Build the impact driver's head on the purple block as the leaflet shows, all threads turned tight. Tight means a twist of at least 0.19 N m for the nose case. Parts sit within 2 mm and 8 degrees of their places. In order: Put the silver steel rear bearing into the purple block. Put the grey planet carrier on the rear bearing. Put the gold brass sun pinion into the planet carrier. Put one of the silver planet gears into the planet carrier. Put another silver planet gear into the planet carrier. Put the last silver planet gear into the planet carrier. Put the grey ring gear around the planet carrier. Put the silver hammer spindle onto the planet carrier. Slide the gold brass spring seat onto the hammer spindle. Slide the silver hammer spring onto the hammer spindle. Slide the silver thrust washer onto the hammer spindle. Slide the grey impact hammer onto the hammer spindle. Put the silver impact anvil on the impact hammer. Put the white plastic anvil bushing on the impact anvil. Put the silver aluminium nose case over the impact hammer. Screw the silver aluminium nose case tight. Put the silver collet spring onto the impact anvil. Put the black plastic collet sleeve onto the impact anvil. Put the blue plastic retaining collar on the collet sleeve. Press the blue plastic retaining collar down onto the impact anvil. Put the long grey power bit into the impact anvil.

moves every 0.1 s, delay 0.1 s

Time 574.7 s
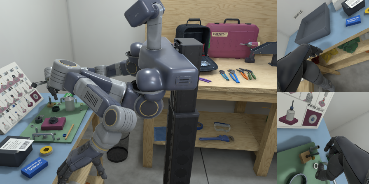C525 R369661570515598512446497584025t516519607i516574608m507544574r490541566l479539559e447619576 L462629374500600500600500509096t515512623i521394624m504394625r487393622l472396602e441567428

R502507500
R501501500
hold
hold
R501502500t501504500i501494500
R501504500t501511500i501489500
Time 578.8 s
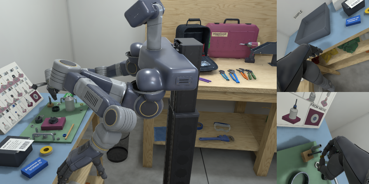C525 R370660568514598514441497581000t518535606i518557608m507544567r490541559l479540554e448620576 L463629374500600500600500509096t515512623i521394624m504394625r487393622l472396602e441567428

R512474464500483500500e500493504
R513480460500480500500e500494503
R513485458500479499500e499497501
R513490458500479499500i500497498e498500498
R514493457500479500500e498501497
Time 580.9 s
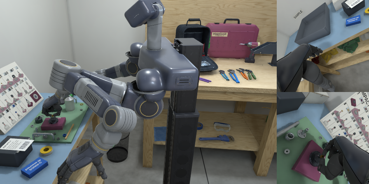C525 R388657508495598519400496491000t518535606i519556608m507544567r490542560l478540555e447624572 L463629374500600500600500509096t515512623i521394624m504394625r487393622l472396602e441567428

R499500502506499499500
R499500503506500499500
R500500501504500500500
hold
R501499501
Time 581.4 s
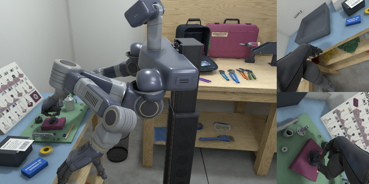C525 R387658510496596528400499491000t518535606i519556608m507544567r490542560l478540555e444621570 L463629374500600500600500509096t515512623i521394624m504394625r487393622l472396602e441567428

hold
hold
hold
R501500500
R502501500
R502502500
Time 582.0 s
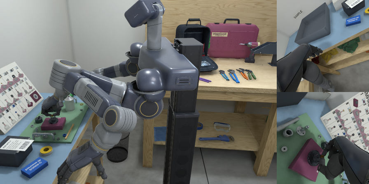C525 R387658510496596529400499491000t518535606i519556608m507544567r490542560l478540555e444621570 L463629374500600500600500509096t515512623i521394624m504394625r487393622l472396602e441567428

R501502500
R501502500
R501502500
R501502500
hold
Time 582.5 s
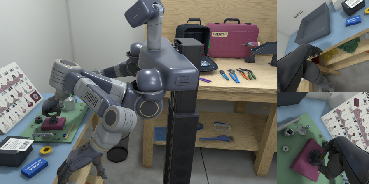C525 R387659510496596529400499491000t518535606i519556608m507544567r490542560l478540555e444622570 L463629374500600500600500509096t515512623i521394624m504394625r487393622l472396602e441567428

hold
hold
Rt501502499
R500502501t501503499i501497499r499500499l500500499
R500502500i501496499m500500499
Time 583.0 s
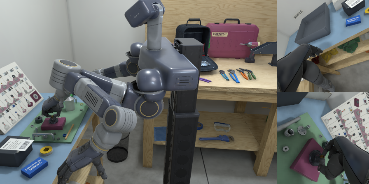C525 R387659510496596529400499491000t518535606i519556607m507544567r490542560l478540555e444622570 L463629374500600500600500509096t515512623i521394624m504394625r487393622l472396602e441567428

Rr500500498
Rm500501498l501501499
R502502500
R502502500500500499500
R502502501
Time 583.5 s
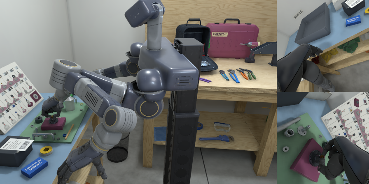C525 R387659509496596529400498491000t518535606i519556608m507545565r490542559l479541553e444622570 L463629374500600500600500509096t515512623i521394624m504394625r487393622l472396602e441567428

hold
R502501502
hold
R501502502
hold
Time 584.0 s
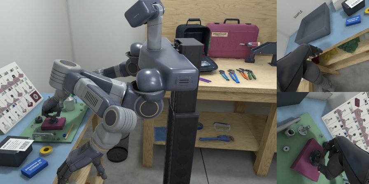C525 R387659509496596529400499490000t518535606i519556608m507545565r490542559l479541553e444622570 L463629374500600500600500509096t515512623i521394624m504394625r487393622l472396602e441567428

R501502503
R500502502
hold
hold
hold
